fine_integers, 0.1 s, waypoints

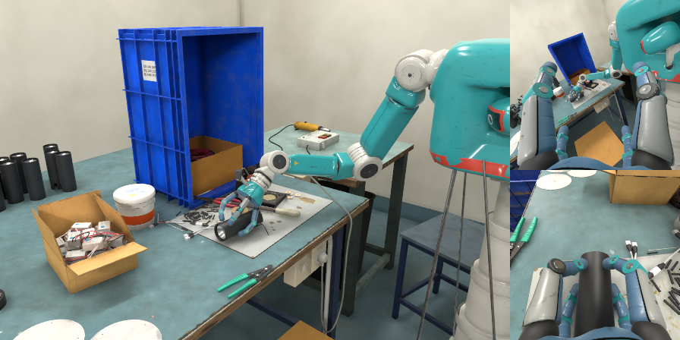R 423 -600 48, 79 -11 -61, -52 -65 -55, 49, tips 0 -23 123, 24 0 123, 0 39 126, -39 0 126. L 412 58 360, -47 -88 -7, -81 40 42, 126, tips 0 73 123, 73 0 123, 0 -73 123, -73 0 123. Camera 1141 85 570, -72 -60 -35, -64 77 -1
42332,-60006,4786,-23347,11341,-12136,4880,0,-2316,12291,2358,0,12321,0,3904,12606,-3909,0,12609,41163,5833,36038,11444,-12064,4902,12610,0,7273,12311,7281,0,12307,0,-7281,12307,-7281,0,12307

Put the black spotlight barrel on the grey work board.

42310,-60018,4872,-23363,11346,-12131,3415,0,-2288,12366,2393,0,12316,0,3204,12507,-3210,0,12509,41185,5809,36046,11442,-12069,4907,12610,0,7274,12311,7282,0,12307,0,-7282,12307,-7281,0,12307
